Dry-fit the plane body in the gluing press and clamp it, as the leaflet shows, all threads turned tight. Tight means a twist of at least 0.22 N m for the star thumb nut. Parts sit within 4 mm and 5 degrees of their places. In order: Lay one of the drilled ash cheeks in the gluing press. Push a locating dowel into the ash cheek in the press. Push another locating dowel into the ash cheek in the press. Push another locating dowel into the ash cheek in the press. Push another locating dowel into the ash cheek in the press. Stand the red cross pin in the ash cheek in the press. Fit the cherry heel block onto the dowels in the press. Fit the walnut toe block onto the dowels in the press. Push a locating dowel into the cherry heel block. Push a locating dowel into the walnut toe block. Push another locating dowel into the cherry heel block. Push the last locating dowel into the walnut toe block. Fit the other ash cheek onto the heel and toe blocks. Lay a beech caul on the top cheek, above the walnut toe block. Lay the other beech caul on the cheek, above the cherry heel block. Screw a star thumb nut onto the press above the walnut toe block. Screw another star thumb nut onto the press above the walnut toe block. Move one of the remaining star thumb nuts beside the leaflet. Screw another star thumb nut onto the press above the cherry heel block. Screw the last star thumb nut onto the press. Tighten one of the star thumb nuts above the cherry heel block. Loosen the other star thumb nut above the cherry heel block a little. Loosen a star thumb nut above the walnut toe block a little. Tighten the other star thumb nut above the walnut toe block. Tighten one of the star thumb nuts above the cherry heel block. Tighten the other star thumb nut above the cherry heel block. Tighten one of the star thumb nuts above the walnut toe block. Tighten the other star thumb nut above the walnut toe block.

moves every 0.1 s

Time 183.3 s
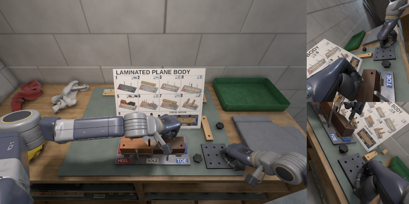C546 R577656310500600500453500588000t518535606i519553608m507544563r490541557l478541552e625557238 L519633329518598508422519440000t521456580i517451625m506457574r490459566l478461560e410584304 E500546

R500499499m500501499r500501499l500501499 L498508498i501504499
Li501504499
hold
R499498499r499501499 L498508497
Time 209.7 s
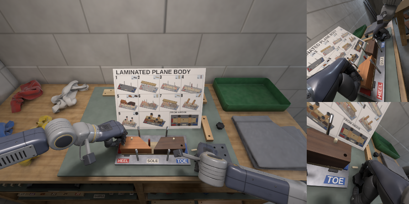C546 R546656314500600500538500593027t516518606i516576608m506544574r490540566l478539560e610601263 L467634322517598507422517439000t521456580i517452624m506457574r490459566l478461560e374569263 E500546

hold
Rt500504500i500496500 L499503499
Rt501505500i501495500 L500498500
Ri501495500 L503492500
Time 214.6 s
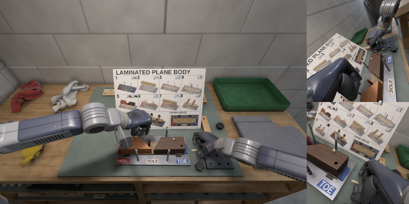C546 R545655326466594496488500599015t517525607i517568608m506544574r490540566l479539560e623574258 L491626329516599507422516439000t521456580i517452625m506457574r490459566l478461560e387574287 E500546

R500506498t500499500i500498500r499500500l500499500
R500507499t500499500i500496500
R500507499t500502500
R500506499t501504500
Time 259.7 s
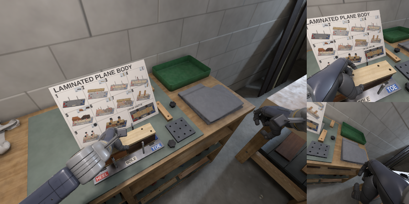C546 R592611322500600500500500600012t517528607i518566608m506543574r491540566l479539559e611605236 L469633323544586524550498413028t513477623i513413624m506455562r490457556l478459551e399620247 E500546

L499500500500498499500
L499499499
hold
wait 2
L500501499
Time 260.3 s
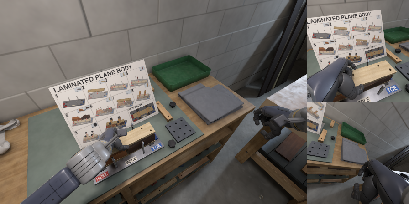C546 R592611322500600500500500600012t517528607i518566608m506543574r491540566l479539559e611605236 L469633323545586524551498414028t513477623i513413624m506455562r490457556l478459551e400620247 E500546

L500503499500501500500
L500504499
L499505499500500500500
L499505498
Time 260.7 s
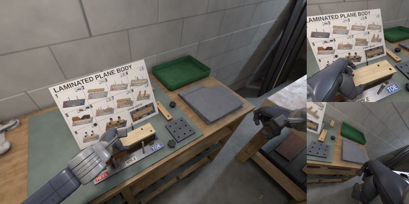C546 R592611322500600500500500600012t517528607i518566608m506543574r491540566l479539559e611605236 L469635323545586524551498414028t513477623i513413624m506455562r490457556l478459551e399620246 E500546

L499505498500499500500
L499506499
L500508499
L499499499
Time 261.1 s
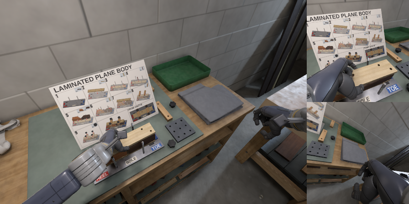C546 R592611323500600500500500600012t517528607i518566608m506543574r491540566l479539559e611605236 L469636323545586525551498414028t513477623i514413624m506455562r490457556l478459551e398619245 E500546

hold
L500500500
hold
Lt505466488
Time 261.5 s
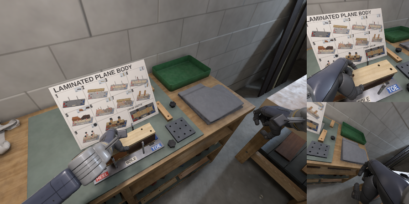C546 R592611323500600500500500600012t517528607i518566608m506543574r491540566l479539559e611605236 L469635323544586524551498414028t513478623i514414624m506455562r490457556l478459551e399620246 E500546

Li507553485
Rt502501500i500502501m500500501
Rt520511503i499515508m499500512r500499503l500500501
Rt540528497i500540509m498520540r499504527l500498509
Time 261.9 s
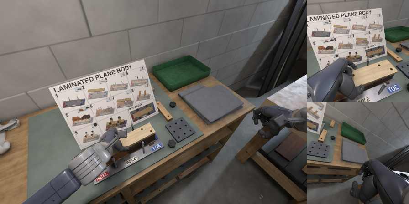C546 R593611323500600500500500600011t530534609i517576614m506543583r491539569l479538560e611605236 L469635323544586524552498414028t513478623i515414624m506455562r490457556l478459551e399620246 E500546

Rt544545485i504562495m497570548r495540552l494516537
Rt526554471i507557481m499601516r490593534l484558541
Rt498550469i508530484m500581488r493597500l480580514
Rt490531479i506510492m501537481r498561478l486560491
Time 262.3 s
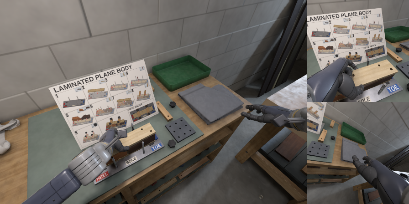C546 R593611323500600500500500600030t565596578i524639601m504644611r481634607l461606599e611605236 L469635323544586524552498414028t513478623i515414624m506455562r490457556l478459551e399620246 E500546

Rt491513491i503501499r501516489l497519491
Rt497497503i496485514m500486510r501499501l500505496
Rt495481512i491453527m499442518r502462519l502487507 Lt505465487i506553484
Rt486467513i492424523m501407490r505417506l509451509
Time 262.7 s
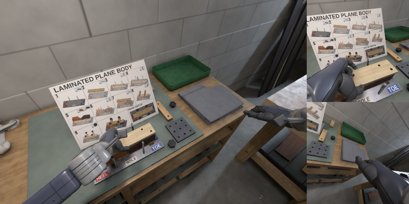C546 R593611322500600500500500600001t555591584i519608623m504605626r484616617l461606598e611605236 L469635323544586524552498414028t513478623i515414624m506455562r490457556l478459551e399620246 E500546

Rt475458505i496428508m502420456r507411469l516427483
Rt472461495i500457498m500461456r506444448l514444461
Rt480475494m500491475r503483465l511478461
Ri500496499m501499495
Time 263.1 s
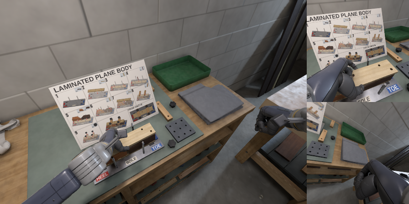C546 R593611322500600500500500600000t525548582i517551626m505544578r490540571l478539563e611605236 L469635323544586524551498414028t513478623i515414624m506455562r490457556l478459551e399620246 E500546

Rt496497499i501495499m501499495r500500494l501500494
Rt498498499i500498500
R496500499500499500500i500498499 Lt504478494i503533495
R487501501500495501500t499499499 Lt500496499i500506500
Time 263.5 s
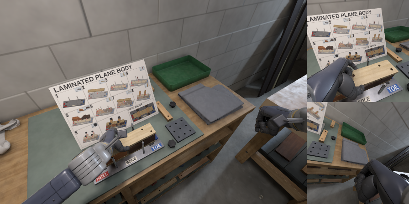C546 R591611323500600500498500600000t522545581i517548624m506544574r490540566l478539560e611605236 L469635323544586524551498414029t514480623i515415625m506455562r490457556l478459551e399620246 E500546

R476503503501490501500t499499499 Lt500501500i500498500
R464505504502485501500 Lt500501500i500496500
R454506505502481502500 Lt500502500i500496500
R449506506501479502500e498503518 Lt500507500i500495500m500500502r500501501l500501501
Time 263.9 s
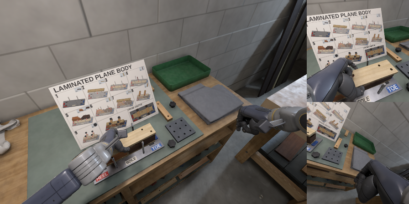C546 R574613325497600502474498597000t522544580i517548624m506544574r490540566l478539560e609607241 L469635323544586524551498414034t513482623i515410625m506455563r490457556l478459551e399620246 E500546

R448506507501479502500e499501521 L499496499t501513500i500495500m500501506r500500503l500501504
R448507507502479503500e497502524 L499487499t501511501i500500501m500502507r500501504l500501503
R449507507502479503500e495503526 L495481499500501501500t501506501i500504501m500501507r500503505l501501505
R449507507502478503500e493502529 L486480499499502502500i500506501m500500505r500502505l501501504
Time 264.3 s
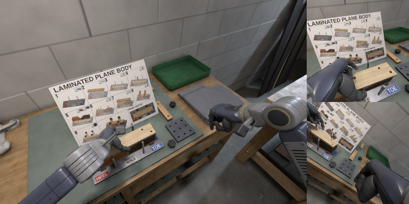C546 R552616329493600502445494583000t522544580i517548624m506544574r490540566l478539560e608608251 L467630323544587523551498414046t514494624i515410625m506457571r490459561l478460556e400621247 E500546

R448507507502478503500e492501531 L476480499499504504500t501500500i500504500m500499504r500501505l501501504
R447507506502479503500e490500533 L466479498499506506500
R448506506502479502500e488498535 L459477498499507507500r500500502
R448506506502479502500e485497536 L455474498498508508500
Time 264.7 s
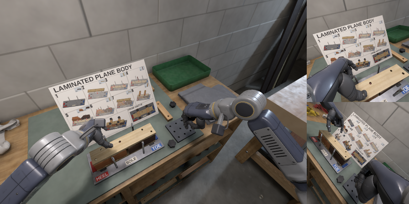C546 R529620332489599501421491561000t522544580i517548624m506544574r490540566l478539560e604607266 L452620322537591518543500410044t515494624i515413625m506456574r490460565l479461559e392613245 E500546

R448507507502479503500e482496537 L453473498498509508500
R449507507502479503500 L452475498498509508500
R450507507502479503500 L451480498498509508500
R453506507502480503500 L450485498498510509500
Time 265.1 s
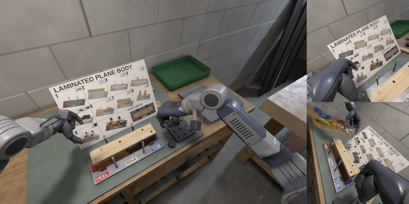C546 R506623335485599499406486532000t522544580i517548624m506544574r490540566l478539560e595606282 L430611321527596511530502405044t515494624i515413625m506456574r490460566l479461559e382600236 E500546

R458505506502483502500 L449491498498510509500
R466504504501486502500 L449497497498510510500e496485477
R476505503501490502500 L449503497498510510500e498487479
R487508501501494501500 L449508497498510510500e500491483
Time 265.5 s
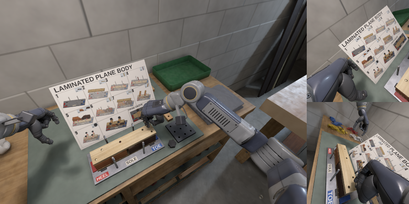C546 R493626337484599498402484514000t522544580i517548624m506544574r490540566l478539560e586604293 L407610321515599504515502401044t515494624i515413625m506456574r490460566l479461559e381594225 E500546

R495508499 L451510497498509509500e501495488
R500505499 L455510497498508509500e500496492
L461509498499508508500e500496496
L470507498499506506500
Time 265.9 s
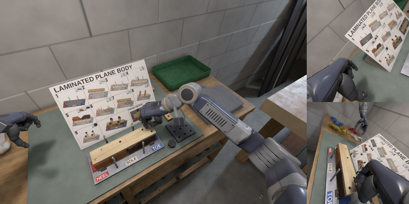C546 R492628337484599498402484513000t522544580i517548624m506544574r490540566l478539560e584604293 L387615320503600501502500400044t515494624i515413625m506456574r490460566l479461559e381592221 E500546

R501499499 L480504498499504504500
L491502499
L499500499
L502499499500500501500
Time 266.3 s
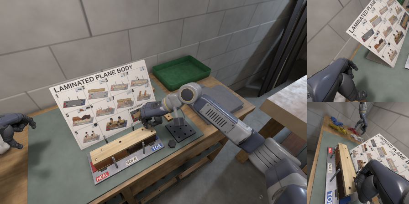C546 R492628337484599498402484513000t522544580i517548624m506544574r490540566l478539560e585604293 L383616320501600500500500400044t515494624i515413625m506456574r490460566l479461559e381591221 E500546

hold
hold
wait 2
R503499499 L502499499
hold
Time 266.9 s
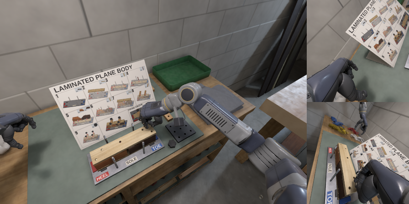C546 R492628337484599498402484513000t522544580i517548624m506544574r490540566l478539560e585604293 L384616320500600500500500400044t515494624i515413625m506456574r490460566l479461559e381591221 E500546

hold
hold
R501506498
R502511497500499501500
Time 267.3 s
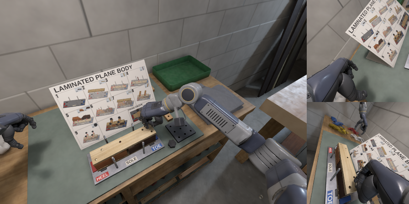C546 R492629337484599498402484513000t522544580i517548624m506544574r490540566l478539560e585605292 L384616320500600500500500400044t515494624i515413625m506456574r490460566l479461559e381591221 E500546

R502511497
R502508499e502501498
R501505500
R501505501i499503501
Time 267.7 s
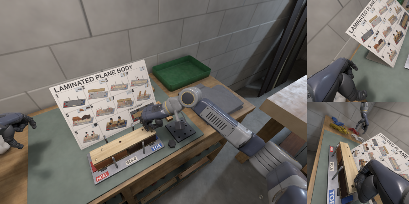C546 R493631337482598498402483512000t522544580i517547624m506544574r490540566l478539560e585606291 L384616320500600500500500400044t515494624i515413625m506456574r490460566l479461559e381591221 E500546

R500505503
R500506504
R502507503
R505507501i499504502
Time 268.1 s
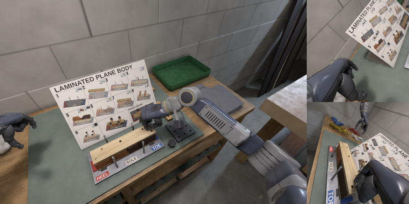C546 R492632338482598497402482512000t522544580i518546623m506544574r490540566l478539560e584606292 L384616320500600500500500400044t515494624i515413625m506456574r490460566l479461559e380591222 E500546

R504508499
R502509498
R500510498i500502500
R499511498
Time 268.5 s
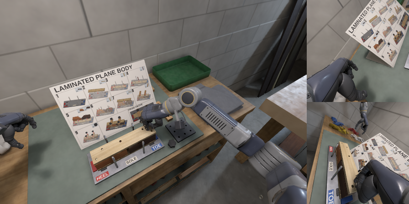C546 R492632338481598498402482512000t522544580i517546624m506544574r490540566l478539560e585606292 L384616320500600500500500400044t515494624i515413625m506456574r490460566l479461559e380591222 E500546

R500513500
R502515500i499507503
R504517499i499504502
R504518499i499506502
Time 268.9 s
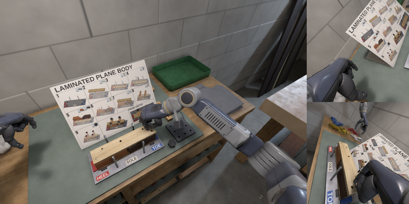C546 R492632339481598498403481512000t522544580i518544623m506544574r490540566l478539560e585607292 L384616320500600500500500400044t515494624i515413625m506456574r490460566l479461559e381591222 E500546

R503517499i499504501
R502515499i499504501
R503514499i499506502
Ri500501501
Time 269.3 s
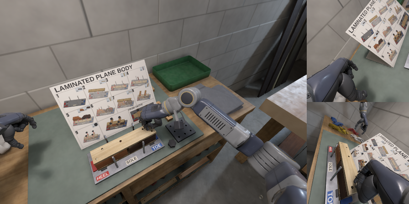C546 R492632338481598498402481512000t522544580i518545622m506544574r490540566l478539560e584607292 L384616320500600500500500400044t515494624i515413625m506456574r490460566l479461559e381591222 E500546

Ri499504502
Ri500499500
R503513498i500501500
R505510498i500499500
R507507498
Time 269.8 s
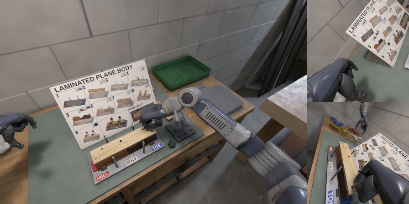C546 R492632338482598498402482512000t522544580i518545623m506544574r490540566l478539560e585607292 L384616320500600500500500400044t515494624i515413625m506456574r490460566l479461559e381591222 E500546

R506505498
R503504499i501495498
R500504500i501493497
R499504501
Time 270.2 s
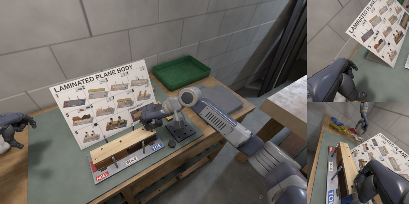C546 R492631338482598497402483512000t522544580i518544623m506544574r490540566l478539560e585606291 L384616320500600500500500400044t515494624i515413625m506456574r490460566l479461559e381591221 E500546

R499504502i501493497
R499503502i501493497
R499503501
R500503501
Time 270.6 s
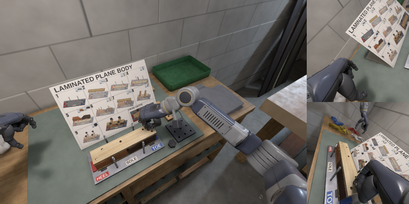C546 R491632338482598497402483512000t521544580i519538620m506544574r490540566l478539560e584606292 L384616320500600500500500400044t515494624i515413625m506456574r490460566l479461559e381591221 E500546

R501502501
hold
hold
hold
R501495500i500501500
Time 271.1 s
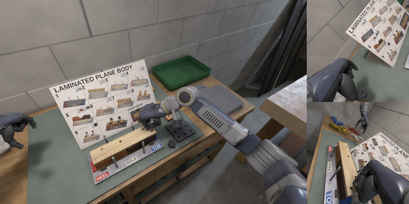C546 R491632339483598497402483512000t521544580i519538620m506544574r490540566l478539560e583606293 L384616320500600500500500400044t515494624i515413625m506456574r490460566l479461559e381591221 E500546

R501488500
R501482499i499506503
R501481498i498508504
R501488498i498507503e502492505
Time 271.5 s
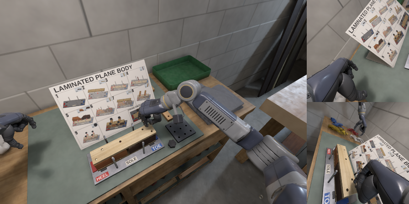C546 R491625338483598498402483512000t521544580i518545624m506544574r490540566l478539560e583603294 L384616320500600500500500400044t515494624i515413625m506456574r490460566l479461559e381591221 E500546

Ri499504501
R501499499
hold
Ri500499500
Rt499500507i499507502m500500504
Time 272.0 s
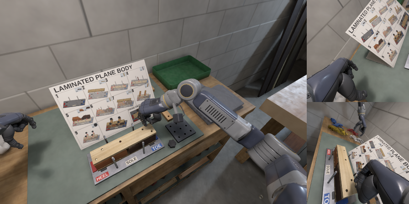C546 R491624338483598497402483512000t522544580i517548624m506544574r490540566l478539560e584602295 L384616320500600500500500400044t515494624i515413625m506456574r490460566l479461559e381591221 E500546

Rt498493528i500523505m499502520
Rt495469542i502542503m498523541
Rt495447532i506546498m500555543
Rt496453514i505528497m501552527l501501500
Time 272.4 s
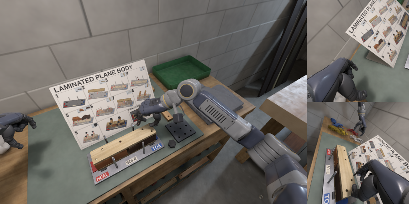C546 R491624338483598497402483512026t518526618i518579629m505556609r490540566l478539560e584602295 L384616320500600500500500400044t515494624i515413625m506456574r490460566l479461559e381591221 E500546

R501500499t499476501i504515497m502533507
Rt500492499i503511497m501515500
Rt500496499m500509500
Ri501506498
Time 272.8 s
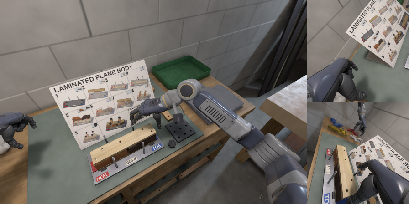C546 R491625338483598497402483512096t515490624i523602626m506603625r490540566l479539560e584602295 L384616320500600500500500400044t515494624i515413625m506456574r490460566l479461559e381591221 E500546

Rm500502500
R501500499500501500500t500508501i500496501m500496500
R501499498500505499500t500511501i500487501m500488500
R501499497499511498500t500508501i500487501m500488500
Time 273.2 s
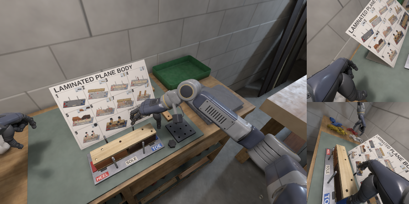C546 R491625338483599498402484514095t515493624i524602625m506604625r490540566l479539560e584602295 L384616320500600500500500400044t515494624i515413625m506456574r490460566l479461559e381591221 E500546

R500500495499518497500t500505500i500496500m500495500
R500501494499523496500t500504500i500498500m500496500
R499500494498527495500t500505501i500499500m500499500r500500499l500500499
R499500495498529495500t500502500m500497500r499500500l500499500
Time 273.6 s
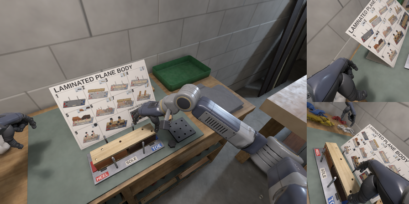C546 R491625337489599500412491546076t515501625i524592626m506593625r490540566l479539560e585603294 L384616320500600500500500400044t515494624i515413625m506456574r490460566l479461559e380591221 E500546

R499502497499529495500t500503500m500499500r499500500
R500505499499528495500t500507500i500498500m500497500r500500498l500500498e488500508
R501506500499524496500t500501500i500499500m500499500r501500500l500501500e487499508
R502506502499520497500t500497500
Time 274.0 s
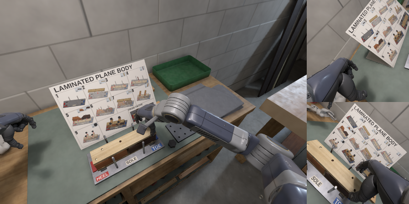C546 R490627336497600501437497577070t515506625i524591626m506591625r490540565l478539559e581603296 L384616320500600500500500400044t515494624i515413625m506456574r490460566l479461559e381591221 E500546

R502506502499514497500l501500501
R502504501499509498500
R502502500500505499500
hold
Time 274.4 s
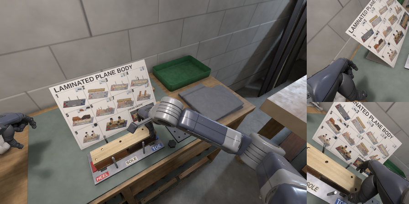C546 R491629337500600500450500587074t515502625i524591626m506591625r491540566l479539560e577604297 L384616320500600500500500400044t515494624i515413625m506456574r490460566l479461559e381591221 E500546

hold
hold
R501505499t500503500i500496500m500495500
R502510499499500500500
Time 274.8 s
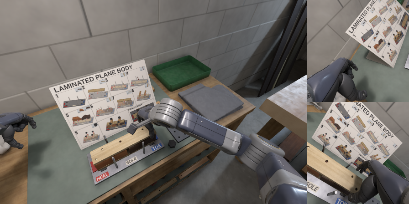C546 R491631337500600500450500587070t515504625i524589626m506588625r491540566l479539560e577604297 L384616320500600500500500400044t515494624i515413625m506456574r490460566l479461559e381591221 E500546

R502511499t500503500i500496500m500495500
R501509499t500503500i500496500m500495500
R501505499t500503500i500496500m500495500
Rt500503500i500496500m500495500
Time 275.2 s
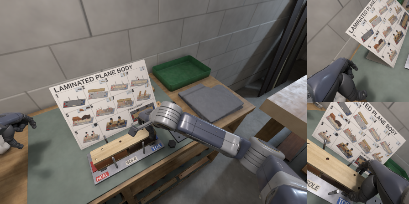C546 R491634337500600499450500587062t515507625i524584626m506583626r491540566l479539560e578606295 L384616320500600500500500400044t515494624i515413625m506456574r490460566l479461559e381591221 E500546

Rt500503500i500496500m500495500
Rt500504500i500495500m500495500
Ri500495500m500495500
Rt500499500i500495500m501500500
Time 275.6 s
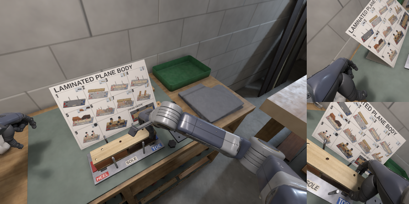C546 R491634337500600499450500587054t515509625i524578626m506578626r491540566l479539560e578606295 L384616320500600500500500400044t515494624i515413625m506456574r490460566l479461559e381591221 E500546

Ri500498500
Rt500511499i500496499m500494498r499500499l500500499
Rt501523497i499491498m499488497r499500497l500500497
Rt502530495i499485497m499485496r500500497
R500500499r500500497l501500497
R500500498t502530494i499484497m500484496r500500497
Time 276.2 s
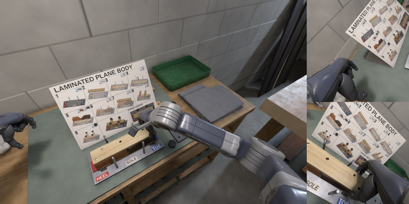C546 R491634337500600500450500587050t515511624i524576625m506576625r490540562l479539557e577606295 L384616320500600500500500400044t515494624i515413625m506456574r490460566l479461559e381591221 E500546

R499500498l501501498
Rr500500497l500500498
R499500498
R500500498r500501497l500500498
